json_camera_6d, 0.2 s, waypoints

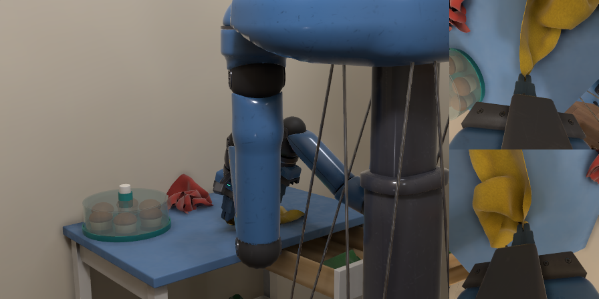R 148 142 1910, -17 88 45, -64 -44 63, 2. L 9 172 1759, -16 84 52, 75 44 -49, 2. Base. Camera 1401, -3 -98 -20
{"right": {"position": [0.148, 0.142, 1.910], "rotation": [-0.751, 0.183, -0.634, -0.639, -0.444, 0.628], "gripper": 0.002}, "left": {"position": [0.009, 0.172, 1.759], "rotation": [0.641, -0.315, 0.699, 0.751, 0.443, -0.489], "gripper": 0.002}, "base": [0.000, 0.000, 0.000]}

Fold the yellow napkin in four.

{"right": {"position": [0.168, 0.143, 1.888], "rotation": [-0.775, 0.179, -0.606, -0.602, -0.500, 0.623], "gripper": 0.005}, "left": {"position": [0.003, 0.174, 1.742], "rotation": [0.725, -0.239, 0.646, 0.660, 0.509, -0.553], "gripper": 0.003}, "base": [0.000, 0.000, 0.000]}
